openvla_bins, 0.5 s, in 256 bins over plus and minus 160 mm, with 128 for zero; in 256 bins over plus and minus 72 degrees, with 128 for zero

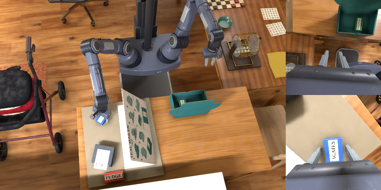R -266 151 1777, -12 54 83, -86 -47 18, 76. L 419 -199 1719, 2 61 79, -99 12 -8, 30. Base. Camera 2575, 2 -40 -92

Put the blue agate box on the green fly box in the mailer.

128 124 122 128 128 128 115 128 128 128 128 128 128 70 128 128 128
